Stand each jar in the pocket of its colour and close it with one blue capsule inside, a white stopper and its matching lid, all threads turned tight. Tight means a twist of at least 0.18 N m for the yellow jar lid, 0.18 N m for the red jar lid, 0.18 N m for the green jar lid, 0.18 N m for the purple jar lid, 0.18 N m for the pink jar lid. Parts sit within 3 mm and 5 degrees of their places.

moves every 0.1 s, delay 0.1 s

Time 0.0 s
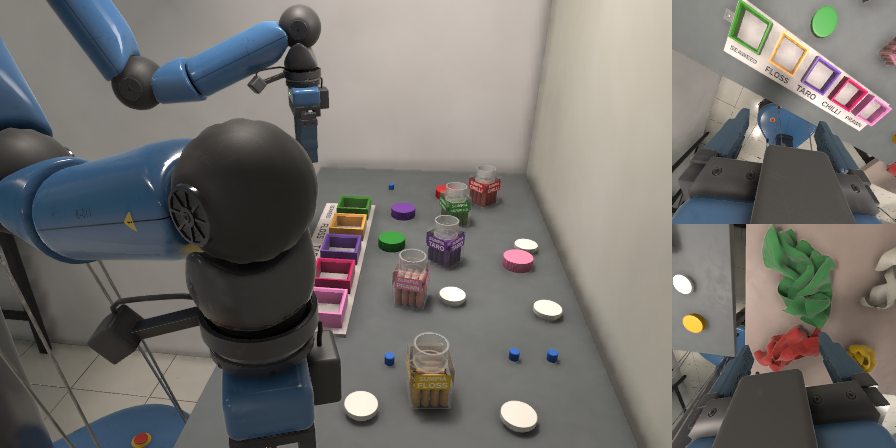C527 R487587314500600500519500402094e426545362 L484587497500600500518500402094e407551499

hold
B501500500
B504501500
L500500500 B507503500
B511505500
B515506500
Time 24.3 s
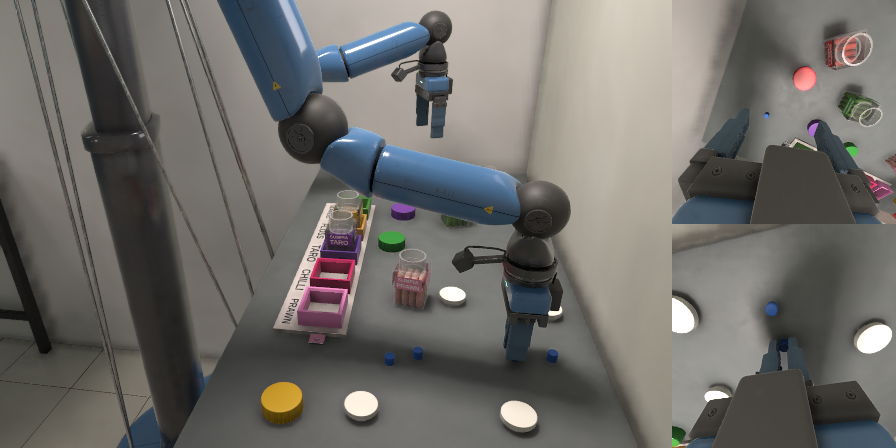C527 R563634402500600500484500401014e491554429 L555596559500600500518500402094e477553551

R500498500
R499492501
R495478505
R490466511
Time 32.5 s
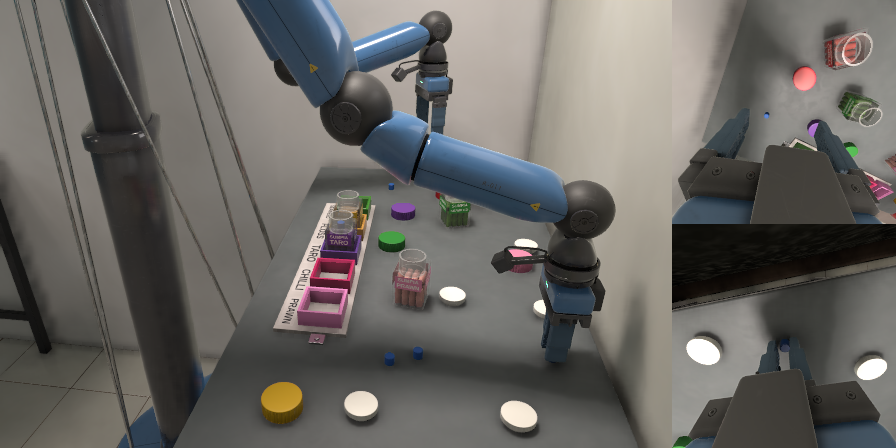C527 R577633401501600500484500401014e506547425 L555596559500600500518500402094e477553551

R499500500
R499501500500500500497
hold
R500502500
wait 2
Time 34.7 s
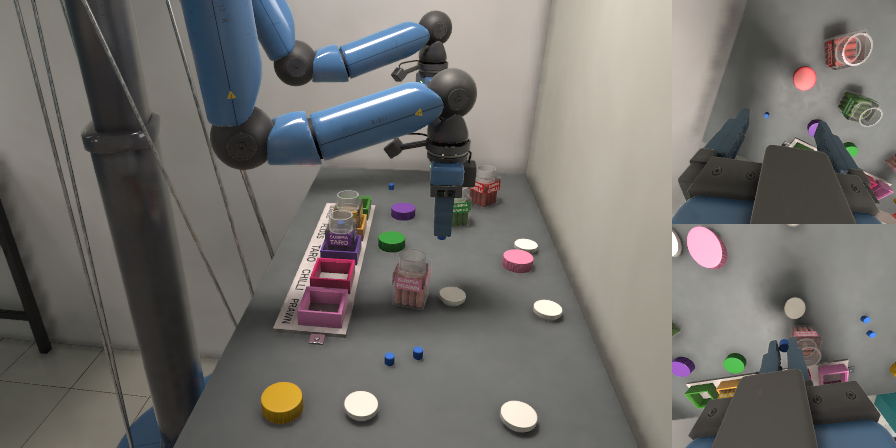C527 R541606451501600500484500401014e464560441 L555596559500600500518500402094e477553550

R466497543
R466498543
R466498543
R466499543
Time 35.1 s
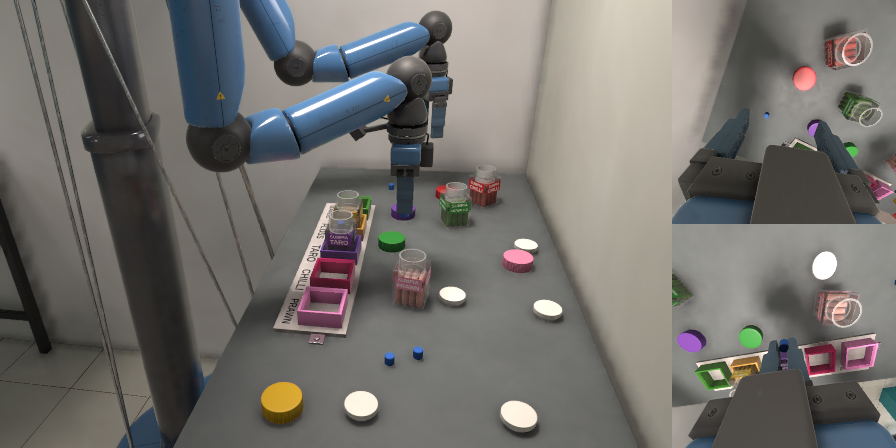C527 R528605470501600499484500401014e456560439 L555596559500600500518500402094e477553550

R467500543
R467500543
R468501541
R470503538
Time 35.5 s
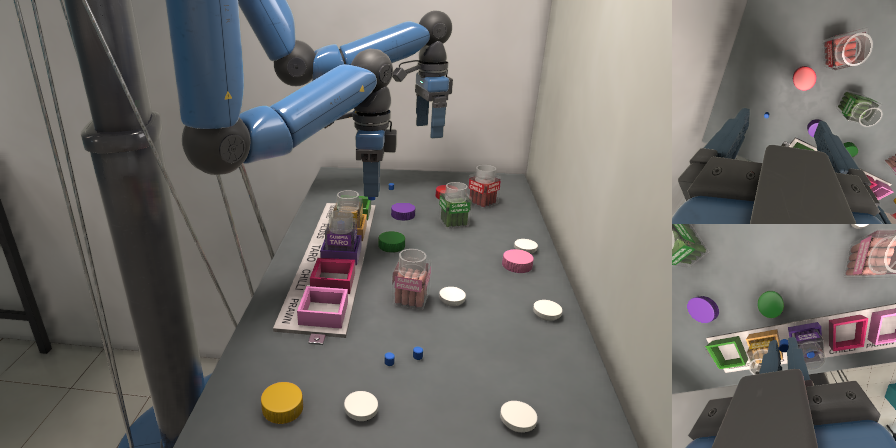C527 R514605489501600499484500401014e455560436 L555596559500600500518500402094e477553550

R475504533
R481506526
R489510515
R496513505
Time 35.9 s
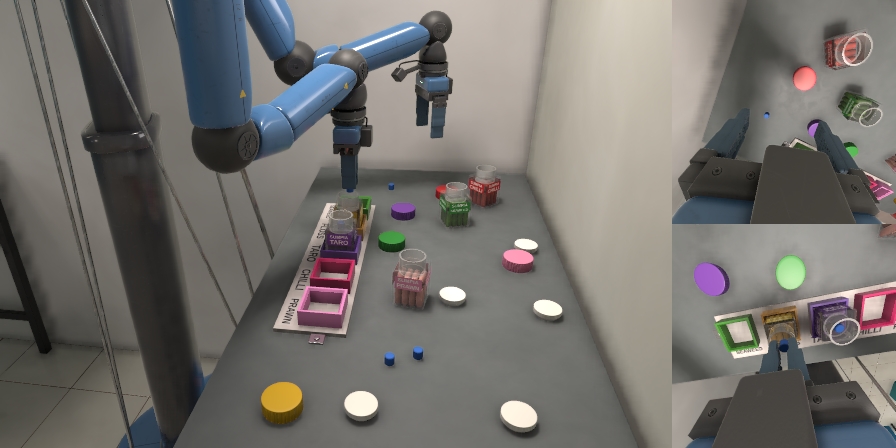C527 R504607502501600500484500401014e458560437 L555596559500600500518500402094e477553550

R499510501
R500504500
R500501500
hold
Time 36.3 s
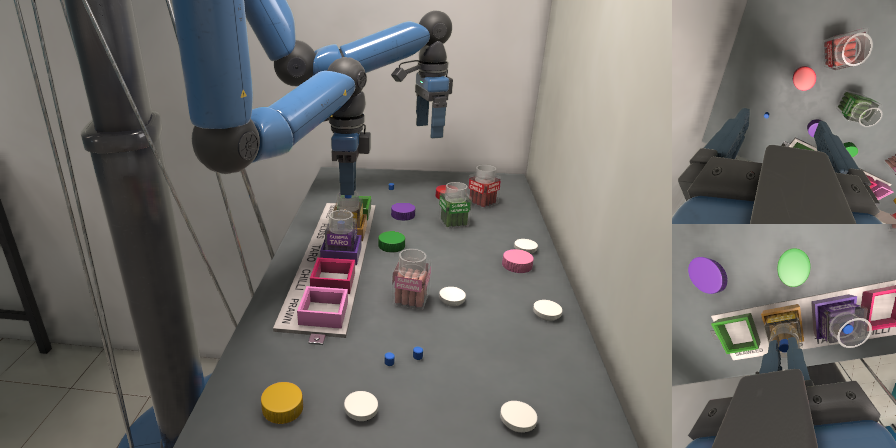C527 R504611502500600500484500401014e458560437 L555596559500600500518500402094e477553551

hold
hold
R500501500
R500503500500500500504
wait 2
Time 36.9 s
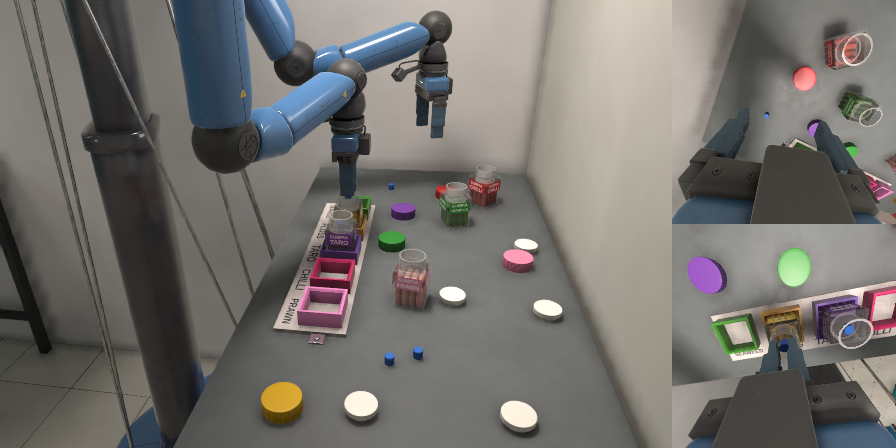C527 R504611502500600500484500401014e458560437 L555596559500600500518500402094e477553551

hold
hold
hold
R500497499
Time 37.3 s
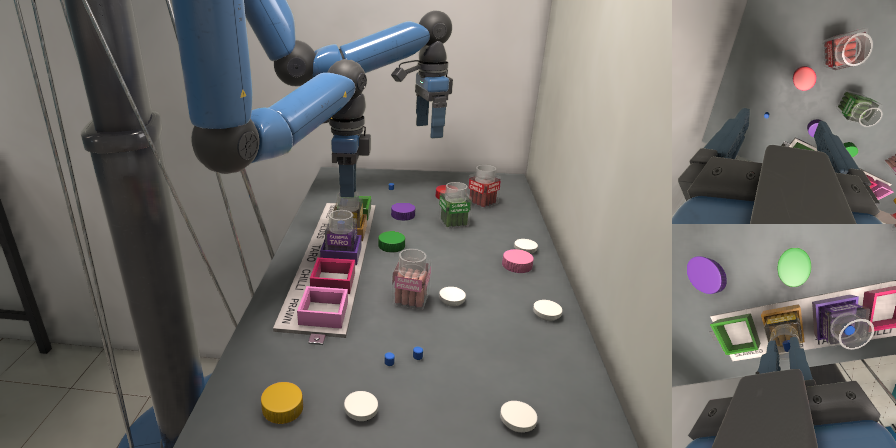C527 R504612502500600500484500401018e458560437 L555596559500600500518500402094e477553551

R500494499
R499495500
hold
hold
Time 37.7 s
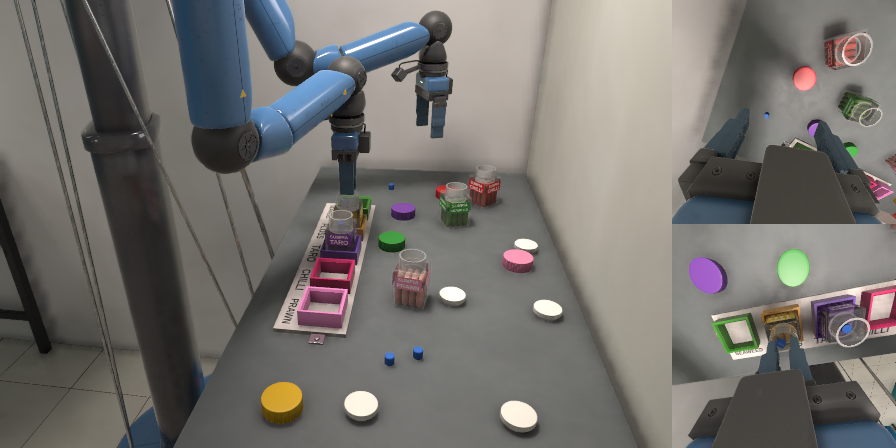C527 R504610502500600500484500401018e458560437 L555596559500600500518500402094e477553551

hold
R500500500500500500516
hold
hold
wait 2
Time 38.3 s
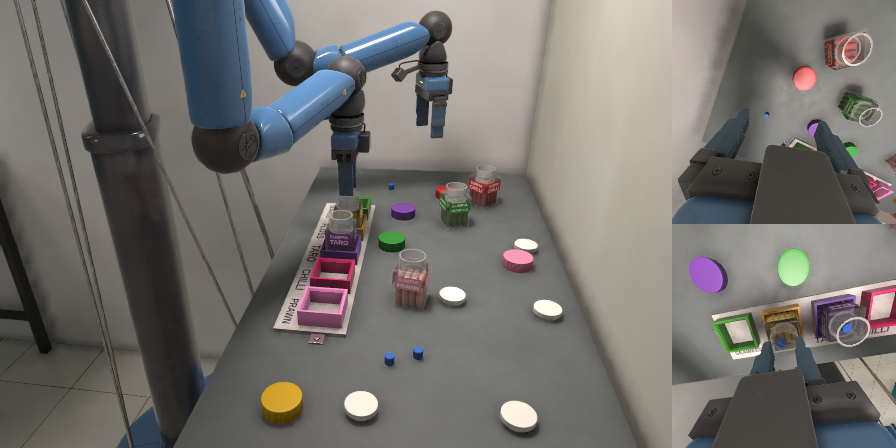C527 R504610502500600500484500401034e458560437 L555596559500600500518500402094e477553551

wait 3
R508499498
R515499496
R517499495
R516500495
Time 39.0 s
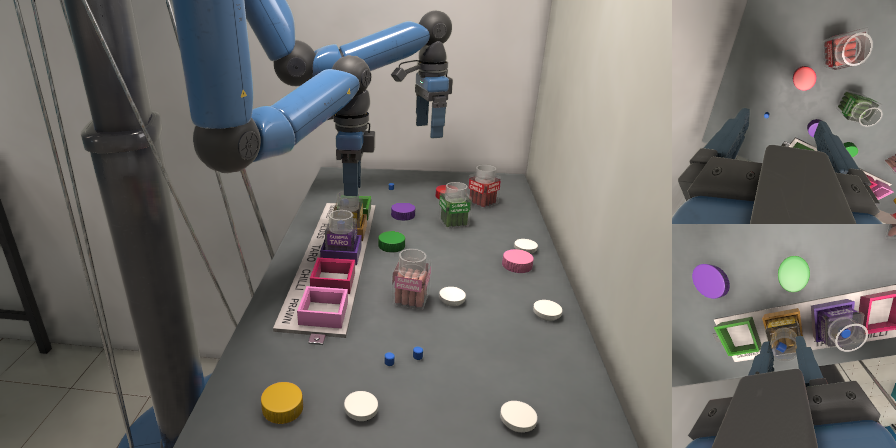C527 R507610501500600500484500401034e458560438 L555596559500600500518500402094e477553551

R512500496
R507499498
hold
hold
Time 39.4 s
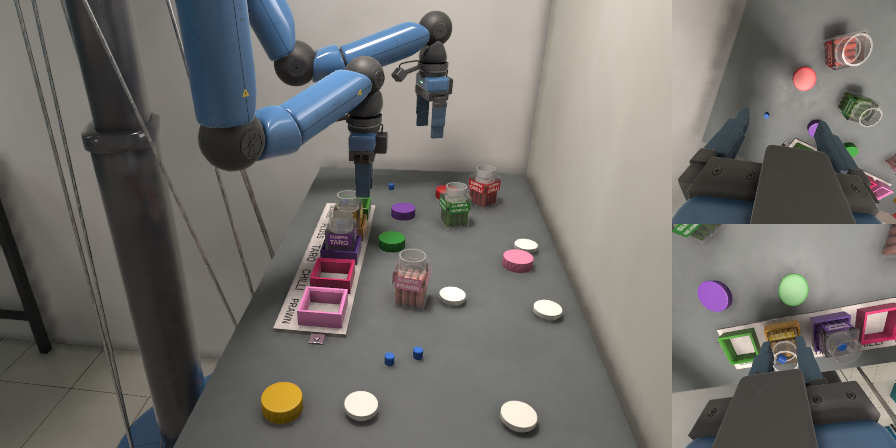C527 R512610499500600500484500401034e460560440 L555597559500600500518500402094e477553551

R500500500
hold
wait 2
R496500504500513500500
R492501508500526501500
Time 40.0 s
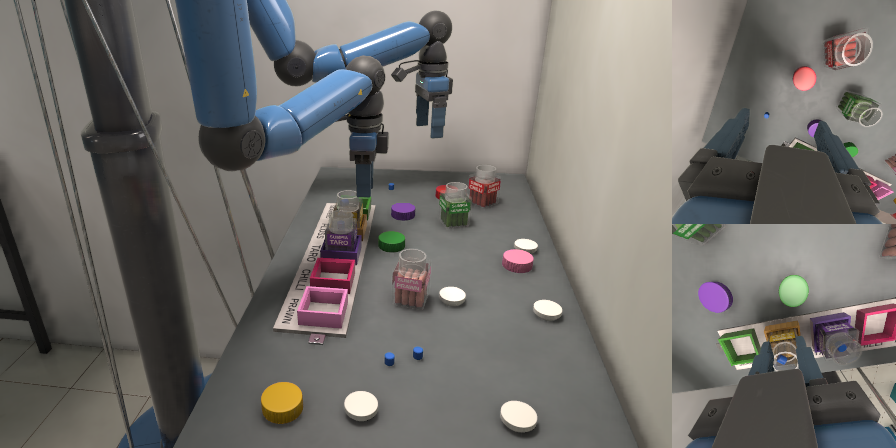C527 R513610499500600500484500401034e460560440 L555597559500600500518500402094e477553551

R491501510500530501500
R491501510500530500500
R491502509500530500500
R492502508500528500500
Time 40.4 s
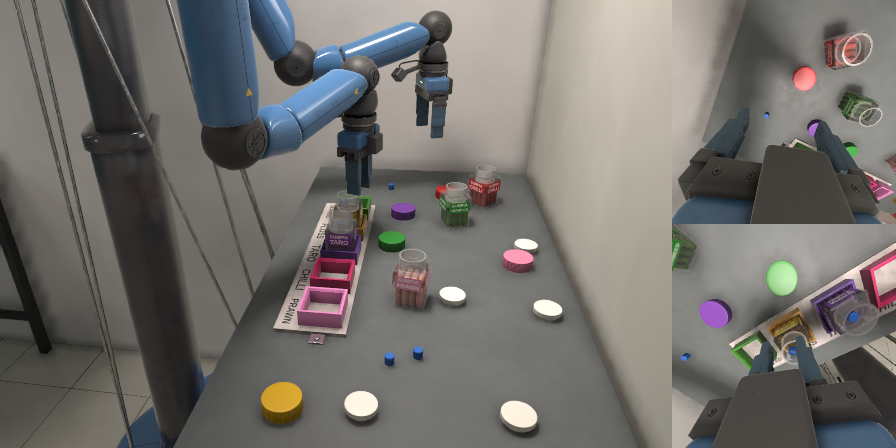C527 R509610504500600500445500417034e460560441 L555596559500600500518500402094e477553550

R495502505500518500500
R498503502
R500509500
R500513500
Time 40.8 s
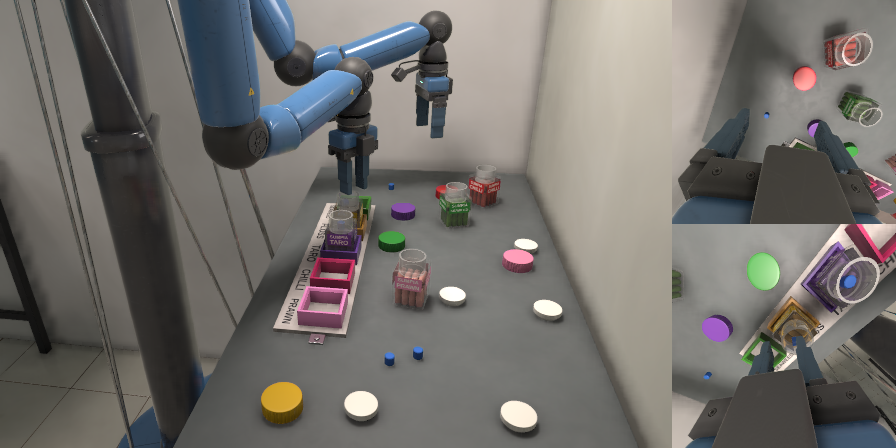C527 R507611506500600500424500435034e461560441 L555596559500600500518500402094e477553551

R500511500
R499507500
hold
R499502500501497500500
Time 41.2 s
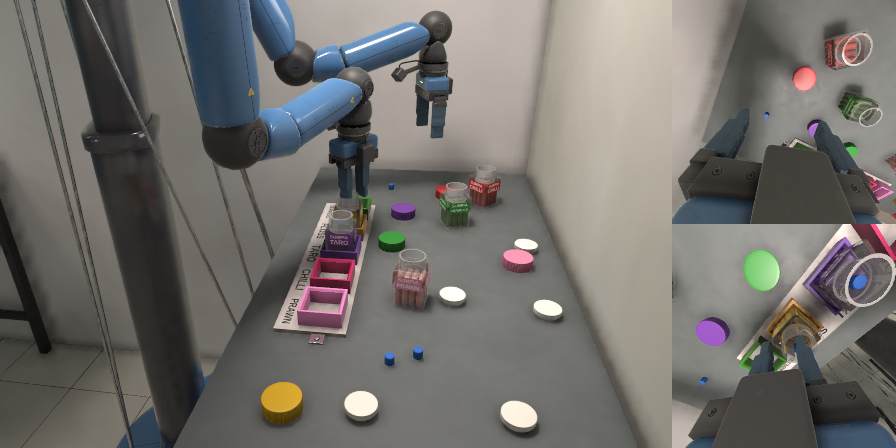C527 R507616506500600500424500435034e461560441 L555596559500600500518500402094e477553551

R498502501501479500500
R496502503500460500500
R494502503499452500500
R492502503500450500500
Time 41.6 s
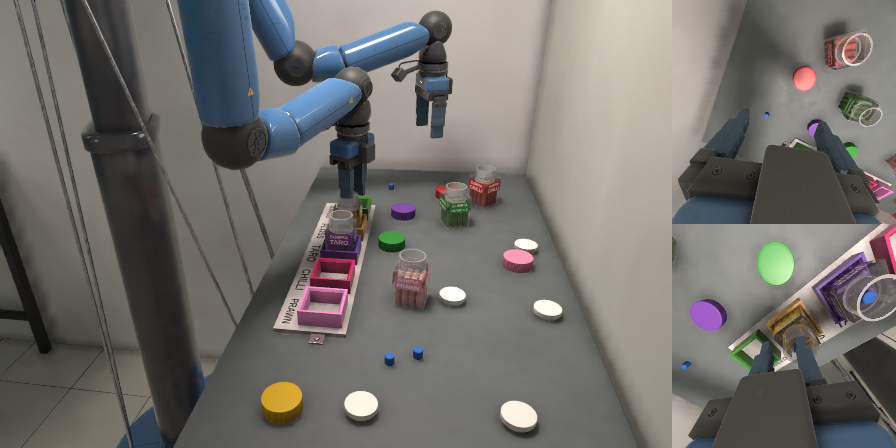C527 R506616507500600500447500415034e461560441 L555596559500600500518500402094e477553551

R492502502500450500500
R491502500500450500500
R491502498500450500500
R491502497500453500500
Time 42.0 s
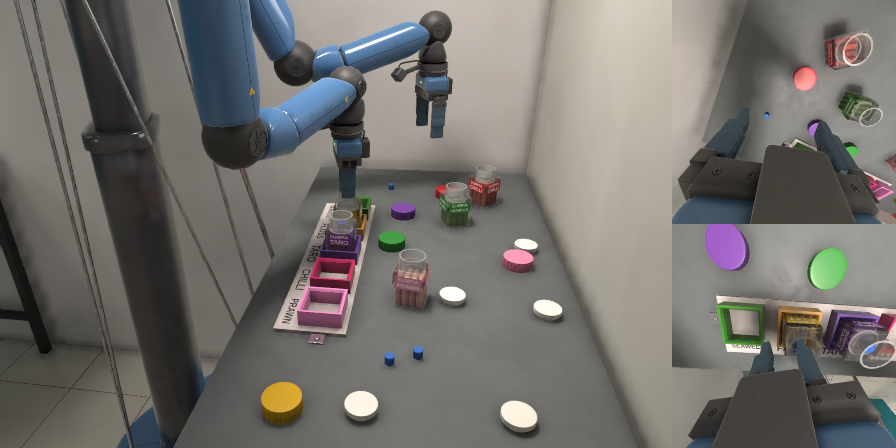C527 R503616509499600500519500402034e461560441 L554597559500600500518500402094e477553551

R494502498500471500500
R498501499500490500500
R499498499
R500494499
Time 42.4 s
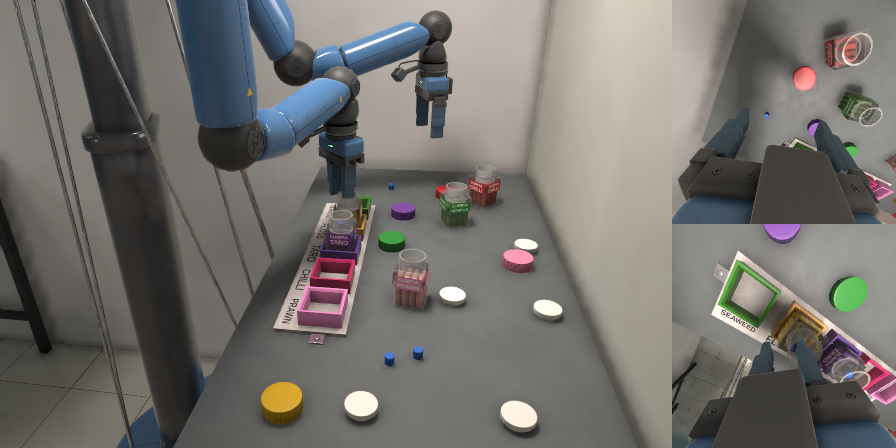C527 R501616508500600500559500420034e460560440 L555596559500600500518500402094e477553550

R500488500
R501485499
R507489490
R512495481
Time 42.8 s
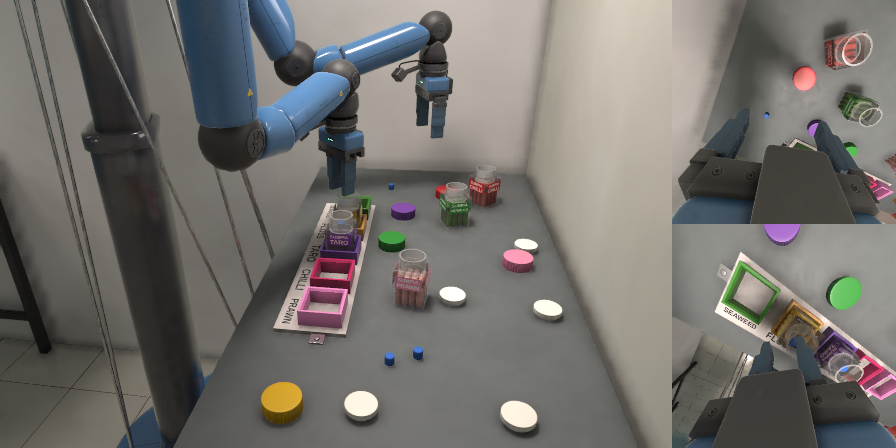C527 R501611508500600500560500420034e460561440 L555596559500600500518500402094e477553550

R508498485
R503499495
hold
hold
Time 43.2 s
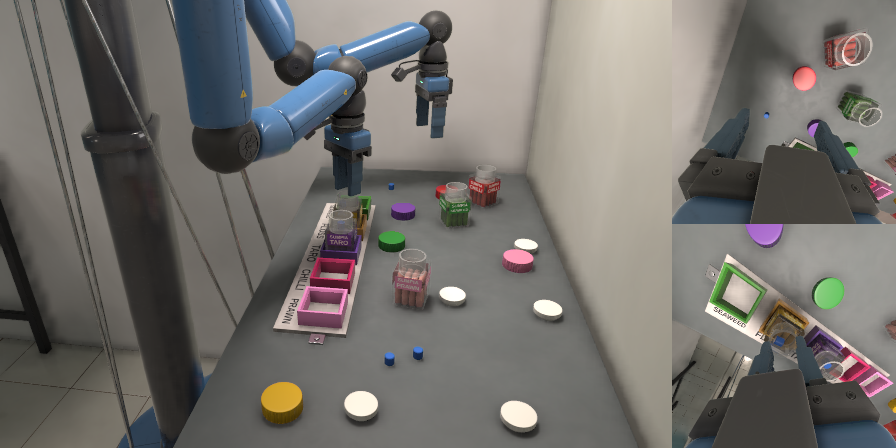C527 R504610502499600500560500420034e458560438 L555596559500600500518500402094e477553551

hold
hold
R499500503500513500500
R498500507500525500500
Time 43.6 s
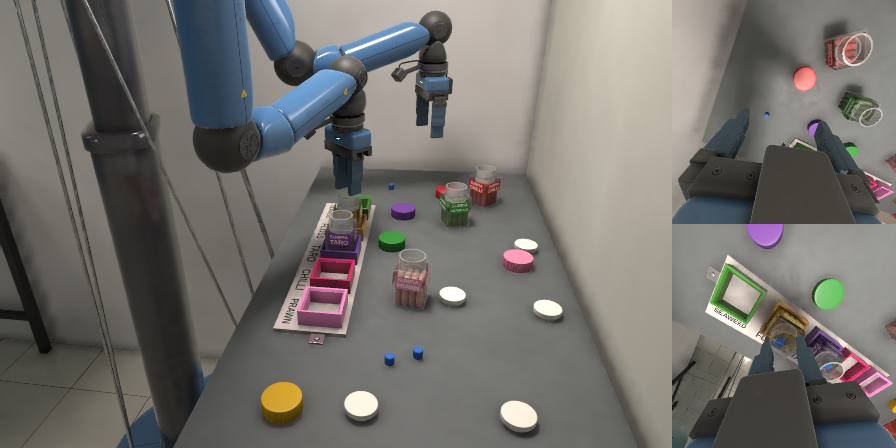C527 R504610502500600500559500420034e458560438 L555596559500600500518500402094e477553551

R498500509500530500500
R498501509500530500500
R499501509500530500500
R499501508500528500500
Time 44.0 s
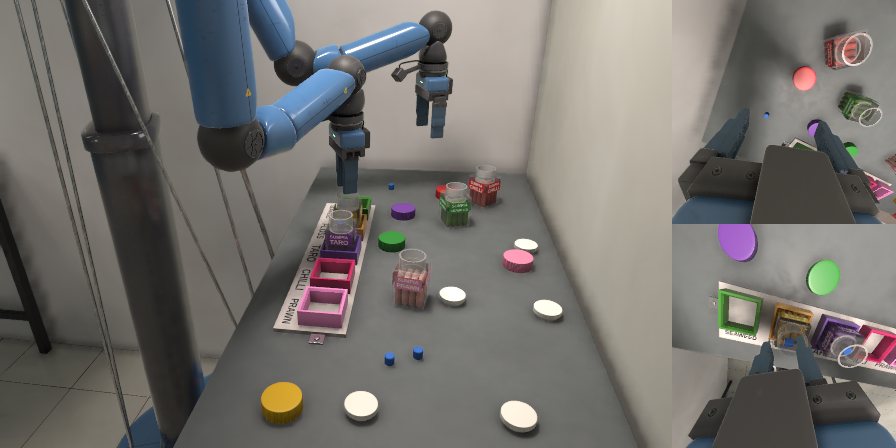C527 R503610506500600500522500402034e460560440 L555596559500600500518500402094e477553550

R499501504501518500500
R499503501
R500509500
R500514500
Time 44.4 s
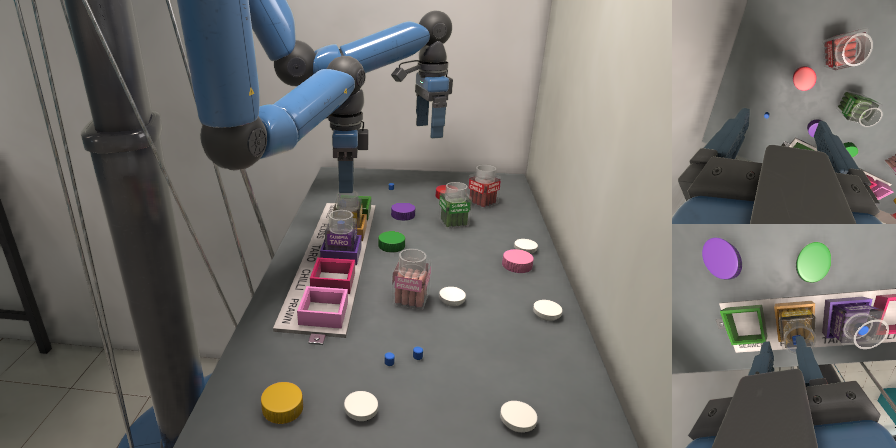C527 R503611508500600501494501400034e460560441 L555596559500600500518500402094e477553551

R500512499
R500507500
hold
R499501500500496500500
